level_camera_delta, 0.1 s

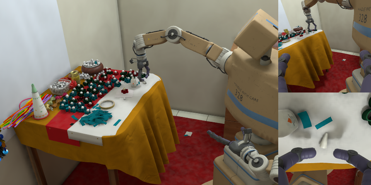R -28 841 1672, 6 100 -3, 49 0 87, 28, tips 0 -22 130, 0 22 131. L 298 738 958, -23 7 97, 97 13 22, 126, tips 0 75 146, 0 -74 147. Camera 869, -4 49 87, 100 8 0

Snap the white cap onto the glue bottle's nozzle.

R500522498500499500499t500500500i500500500 L500500500500500500500
